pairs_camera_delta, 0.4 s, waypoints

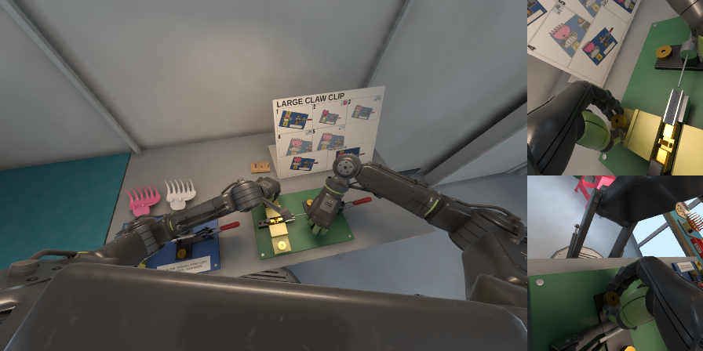R 186 165 585, 0 57 82, -51 71 -49, 19, tips 15 29 124, 24 63 125, 6 63 125, -10 40 65, -22 39 59. L 24 90 636, 0 55 83, -51 72 -48, 16, tips 15 -33 124, 25 -65 125, 5 -64 125, -10 -40 63, -21 -39 57. Base. Head 5 56. Camera 612, 0 -56 -83

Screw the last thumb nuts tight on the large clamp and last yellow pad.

R: position x=+0 y=+1 z=+0 rotation rx=+0.4 ry=+6.3 rz=+9.4 grip=-17 thumb thumb_x=+2 thumb_y=+24 thumb_z=-8 index index_x=-2 index_y=-12 index_z=-4 middle middle_x=+0 middle_y=-13 middle_z=-5 ring ring_x=+0 ring_y=+0 ring_z=-4 little little_x=+1 little_y=+0 little_z=-4 | L: position x=+1 y=+0 z=+0 rotation rx=+0.0 ry=+6.7 rz=+10.1 grip=-15 thumb thumb_x=+4 thumb_y=-31 thumb_z=-15 index index_x=-3 index_y=+18 index_z=-6 middle middle_x=+0 middle_y=+16 middle_z=-7 ring ring_x=+0 ring_y=+0 ring_z=-5 little little_x=+1 little_y=+0 little_z=-3 | base forward=+0 left=+0 turn_left=+0.0
